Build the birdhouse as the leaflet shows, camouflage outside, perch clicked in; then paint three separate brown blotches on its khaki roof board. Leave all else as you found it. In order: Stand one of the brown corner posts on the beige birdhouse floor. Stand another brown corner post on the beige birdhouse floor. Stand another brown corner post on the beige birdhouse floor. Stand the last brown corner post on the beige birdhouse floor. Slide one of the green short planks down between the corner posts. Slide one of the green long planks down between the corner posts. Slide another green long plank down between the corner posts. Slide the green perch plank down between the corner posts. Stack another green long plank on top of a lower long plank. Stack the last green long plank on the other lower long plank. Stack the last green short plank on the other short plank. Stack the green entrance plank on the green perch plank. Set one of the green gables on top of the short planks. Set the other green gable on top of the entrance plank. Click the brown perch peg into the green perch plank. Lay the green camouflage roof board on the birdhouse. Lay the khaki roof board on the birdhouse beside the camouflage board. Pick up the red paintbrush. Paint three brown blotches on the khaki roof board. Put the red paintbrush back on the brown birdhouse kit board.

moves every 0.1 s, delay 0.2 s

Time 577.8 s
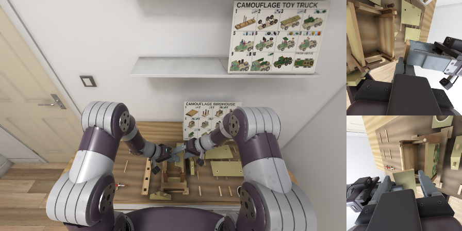C543 R509664345433574510575566509073e548561303 L506664336575566509567426491007e459560307

R548493491 L500503513484484510500
R548496491 L499504518480478513500
R541498492 L498504521478473515500
R526500495 L498503522478470516500
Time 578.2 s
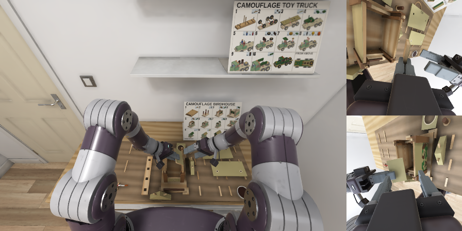C543 R526660342433573511574566509073e557558300 L506665340567574508573433513007e462559307

R513500497 L498503522480469516500
R505500498 L497503522483469516500
L497502522486467516500
L498502521488466517500
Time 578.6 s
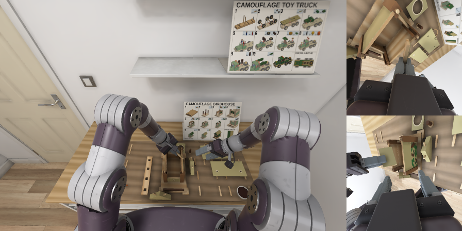C543 R538660340433573511574567509073e563558299 L505667349545589504569462561007e468557310

L498502521489465518500
L497503520492466517500
L496505518495469516500
L497505513497476512500
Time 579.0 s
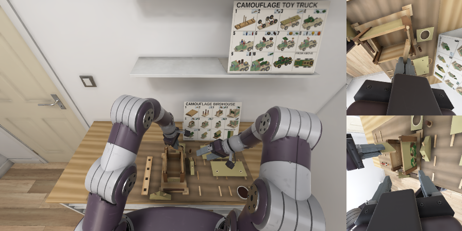C543 R538660340433574510574566509073e563558299 L504668358523597502542488590007e475561313

L498504507499485508500
L498503502500492504500
L498502500
hold
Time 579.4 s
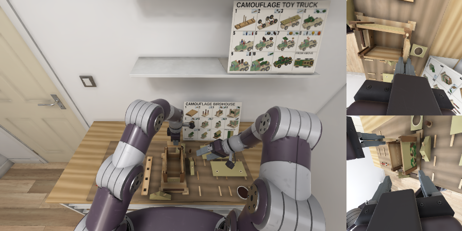C543 R538660339433574510574566509073e563558298 L503670365501600500502500600007e480568317

hold
hold
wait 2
R499498499
hold
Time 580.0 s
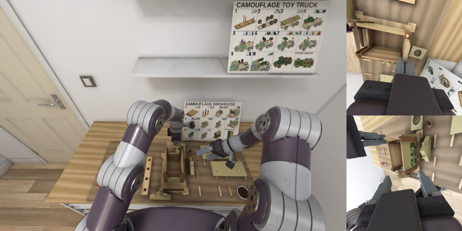C543 R538660340433574510574566509073e563558299 L503671366500600500499500600007e480569317

L498499499
hold
hold
hold
